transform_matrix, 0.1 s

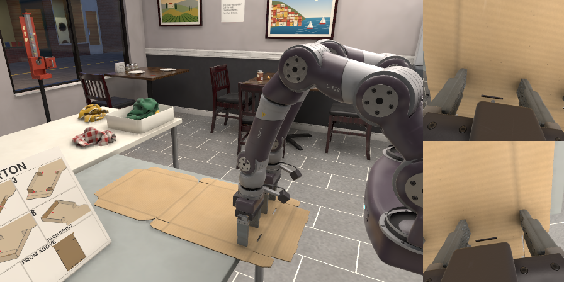R 427 -76 795, 1 0 -100, 1 -100 0, 79. L 424 93 795, 1 0 -100, 1 -100 0, 80. Base. Camera 172 768 1344, 45 -82 -36, -88 -48 -1
right matrix: 1.000 0.008 0.011 0.427 0.008 -1.000 0.001 -0.076 0.011 -0.001 -1.000 0.795; gripper: 0.079
left matrix: 1.000 0.010 0.011 0.424 0.010 -1.000 0.000 0.093 0.011 0.001 -1.000 0.795; gripper: 0.080
base: 0.000 0.000 0.000

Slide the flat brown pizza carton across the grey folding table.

right matrix: 1.000 0.008 0.000 0.419 0.008 -1.000 0.001 -0.081 0.000 -0.001 -1.000 0.803; gripper: 0.086
left matrix: 1.000 0.010 0.002 0.418 0.010 -1.000 -0.004 0.098 0.002 0.004 -1.000 0.805; gripper: 0.086
